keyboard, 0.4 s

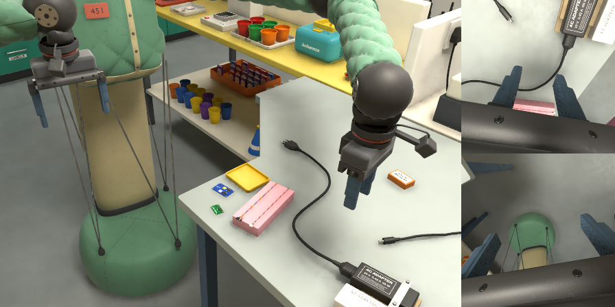R -315 413 745, 0 100 0, -88 0 -48, 110. L 232 489 581, 0 100 1, -66 0 -75, 44. Camera 639, 0 57 82, 100 0 0

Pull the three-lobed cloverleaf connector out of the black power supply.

L> a14 f55 s56 q1
